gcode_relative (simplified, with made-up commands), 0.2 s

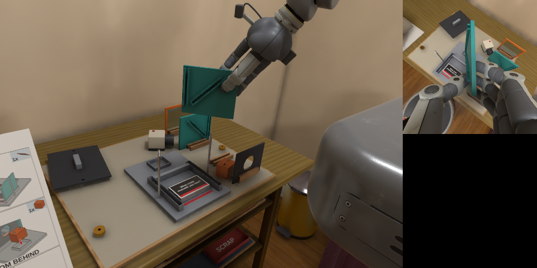R 537 -105 309, 49 31 -82, 60 -80 6, 2, tips 0 -11 175, 30 14 177, 0 14 178, -30 13 177. Base. Camera 59 363 504, 69 -57 -45, -61 -79 7

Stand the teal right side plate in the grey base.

G91 G1 X-9.1 Y11.9 Z-27.4 A-0.2 B0.1 C-8.1 S0.0
